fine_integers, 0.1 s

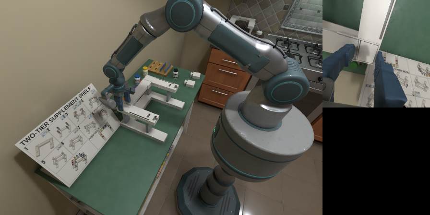R 659 138 174, 1 1 -100, -4 100 1, 53. Base. Camera 205 615 844, 29 -63 -72, -89 -45 4
65851,13803,17410,-584,31331,108,5334,0,0,0

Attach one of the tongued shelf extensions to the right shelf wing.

65146,11566,19857,-651,31344,84,6835,4,-3,1
